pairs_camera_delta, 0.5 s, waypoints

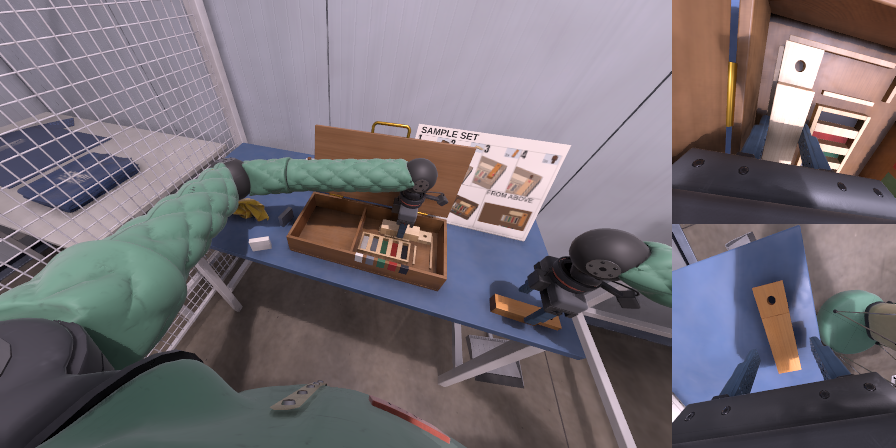R 461 191 536, 0 67 74, -36 69 -62, 70. L 212 17 727, 0 67 74, -31 71 -63, 39. Base. Head 12 48. Camera 590, -1 -67 -74

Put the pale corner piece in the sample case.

R: position x=+0 y=+0 z=+0 | L: position x=+0 y=-3 z=-3 rotation rx=+0.0 ry=+0.1 rz=-0.1 grip=-10 | base forward=+0 left=+0 turn_left=+0.0
